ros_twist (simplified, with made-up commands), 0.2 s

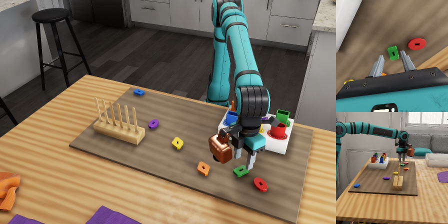R 593 407 934, 0 0 -100, 38 92 0, 46. Camera 1287 686 1652, -62 -52 -59, -62 78 -4

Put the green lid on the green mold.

twist: {linear: {x: 0.004, y: -0.005, z: -0.024}, angular: {x: -0.03, y: 0.01, z: 0.04}}
gripper: {position: 0.046}
